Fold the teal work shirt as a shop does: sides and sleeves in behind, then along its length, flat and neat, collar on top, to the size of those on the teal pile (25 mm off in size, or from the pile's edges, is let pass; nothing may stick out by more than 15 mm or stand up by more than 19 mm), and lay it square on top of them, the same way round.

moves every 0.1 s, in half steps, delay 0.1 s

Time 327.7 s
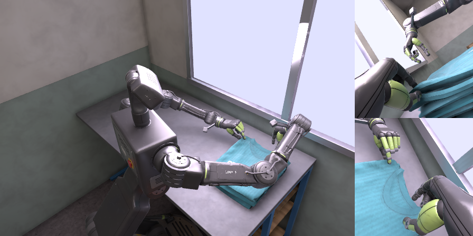C538 R603727483480597490503510599024t515520624i515574625m507543575r490540566l478539560e565693410 L572745516562558447456582537000t515463623i516446625m507455563r490457556l478459551e467704565

hold
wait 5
L500498502
L502498504
L505498506
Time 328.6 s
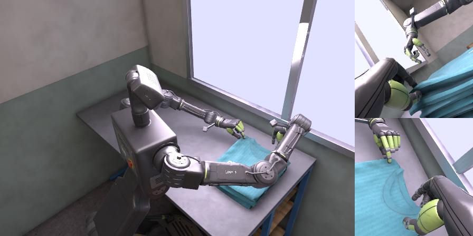C538 R603727483480597490503510599024t515520624i515574625m507543575r490540566l478539560e565693410 L572744517562558447456582537000t515463623i516446625m507455563r490457556l478459551e467703565

L505498506
L503498506
L502496504
L502496504
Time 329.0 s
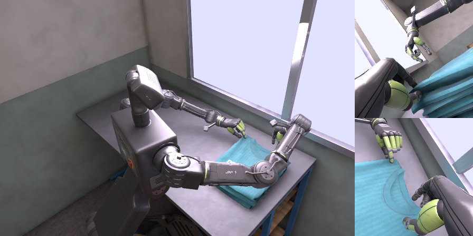C538 R603727483480597490503510599024t515520624i515574625m507543575r490540566l478539560e565693410 L573745518562558447456581537000t515463623i516446625m507455563r490457556l478459551e468703564

L502498504
L500502504
L500504504
L500504502
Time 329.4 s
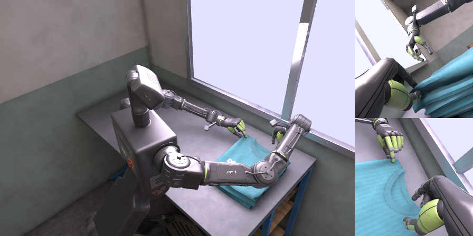C538 R603727483480597490503510599024t515520624i515574625m507543575r490540566l478539560e565693410 L574745519562558447456581537000t515463623i516446625m507455563r490457556l478459551e469703564

L502504502
hold
hold
hold
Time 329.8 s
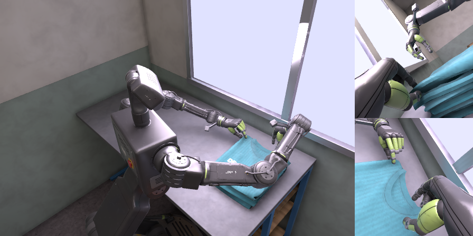C538 R603727483480597490503510599024t515520624i515574625m507543575r490540566l478539560e565693410 L574746519562558447456581537000t515463623i516446625m507455563r490457556l478459551e470704563

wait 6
L496494500
L496492502t500497499i500501499m500500502r500501502l500501501
L496494502t500505500i499493500m500500504r500502506l501501505
L496500502t500507501i499491501m500503508r500503507l501503506
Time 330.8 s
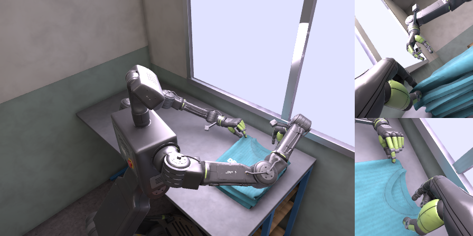C538 R603727483480597490503510599024t515520624i515574625m507543575r490540566l478539560e565693410 L574745520562558447456581537000t515463623i516446625m507455563r490457556l478459551e469703563

L492500505t500510501i499488501m500501509r500502507l501501506
L490496505
L487494507i500496500l500500503
L487494509r500500502
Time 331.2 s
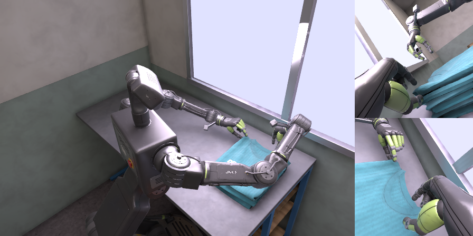C538 R603727483480597490503510599024t515520624i515574625m507543575r490540566l478539560e565693410 L573745521562558447456581537013t515473624i515433625m507456573r490460565l479461558e468703564

L485496512l500500501
L485498512t500501500
L485500510
L485500510i500499500
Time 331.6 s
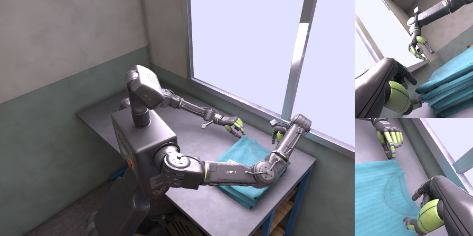C538 R603727483480597490503510599024t515520624i515574625m507543575r490540566l478539560e565693410 L570745524562558447456581537014t515474624i516433625m507456574r490460566l479461560e466703566

L485498512
L485496510
L485498508
L485498508t500501500
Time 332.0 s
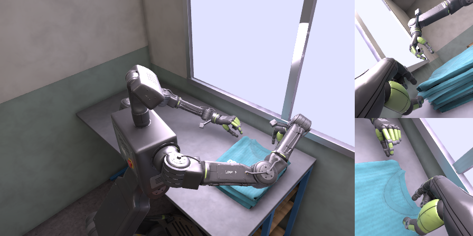C538 R603727483480597490503510599024t515520624i515574625m507543575r490540566l478539560e565693410 L567745526562558447456581537015t515474624i516432625m507456574r490460566l479461560e463702567

L483498508
L483498508
L482498506
L482498504i499499500
